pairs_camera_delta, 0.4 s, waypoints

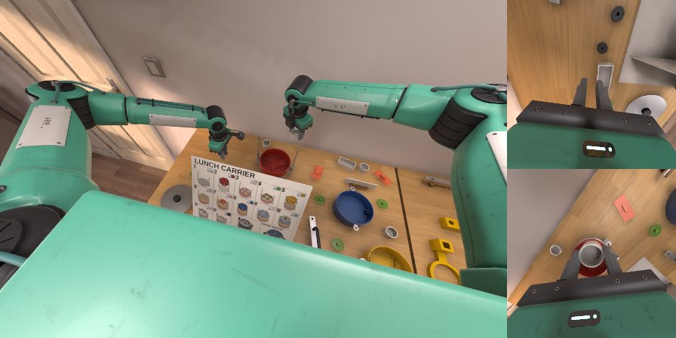R 179 -150 707, 18 43 89, 56 70 -45, 43. L -135 -65 772, 0 54 84, -37 78 -50, 17. Base. Camera 737, 0 -54 -84

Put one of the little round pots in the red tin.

R: position x=-33 y=+48 z=+64 rotation rx=+0.0 ry=+3.8 rz=+6.2 grip=-10 | L: position x=+0 y=+0 z=+0 rotation rx=+0.0 ry=-0.1 rz=+0.0 | base forward=+0 left=+0 turn_left=+0.0
